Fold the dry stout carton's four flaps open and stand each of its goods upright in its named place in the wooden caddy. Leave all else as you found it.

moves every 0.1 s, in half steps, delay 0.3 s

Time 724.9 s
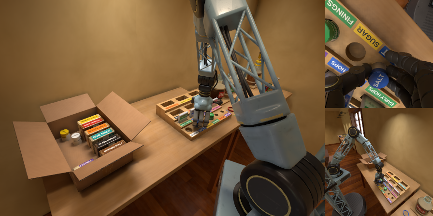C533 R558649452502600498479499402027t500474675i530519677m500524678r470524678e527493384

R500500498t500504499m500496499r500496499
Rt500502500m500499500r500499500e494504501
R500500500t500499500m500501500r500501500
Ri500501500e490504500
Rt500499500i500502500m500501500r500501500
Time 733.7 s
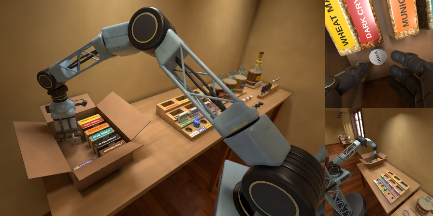C533 R390640412500600500536500407040t500467676i530531678m500531678r470530678e491522385

R499526504
R499538504
R500538500
R500534498
R500526500
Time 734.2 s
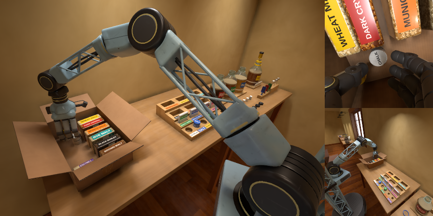C533 R390643413500600500536500407040t500467676i530531678m500531678r470530678e490524386

R500514500
hold
hold
R500500500
Rt500501500i500499500m500499500r500498500
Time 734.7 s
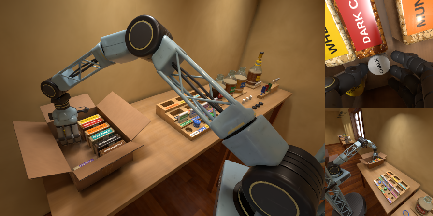C533 R390650413500600500536500407040t500467676i530531678m500531678r470530678e488527386

Rt500504500i500495500m500495500r500495500
Rr500495500
Rt500504500i500495500m500496500r500495500
Rt500504500i500495500m500496500r500495500
Rt500504500i500496500m500496500
Rt500501500i500501500m500501500r500499500
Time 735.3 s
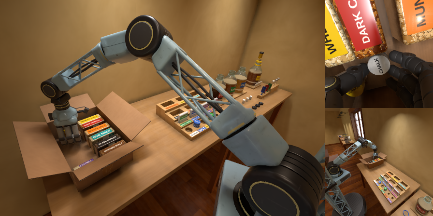C533 R389650413500600500536500407033t500470675i530527678m500527678r470526678e488527386

Rt500503499i500499499m500500499r500499499
Rt500506498i500497499m500498499r500498499
Rm500497499
Ri500496499m500496499r500498499
Rt500505499i500495499
